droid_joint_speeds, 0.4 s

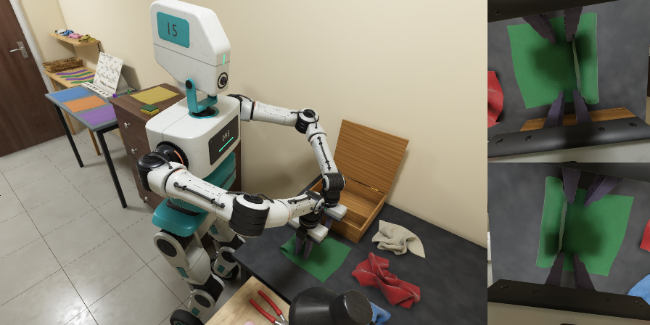R joints 90 10 -116 82 94 -65 -2, 467 -32 19, 0 -1 -100, 96 -30 0, 22. L joints 84 20 -105 77 88 -72 -49, 510 97 20, 0 0 -100, -95 30 0, 22. Torso joints 367. Base. Camera 543 -703 883, -35 74 -58, 91 42 0

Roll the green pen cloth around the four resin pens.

[0.05, 0.01, 0.01, -0.21, 0.14, -0.05, -0.26, 0.83, 0.01, -0.18, 0.08, -0.37, 0.09, -0.09, -0.21, 0.83, 0.003, 0.000, 0.000, 0.000]
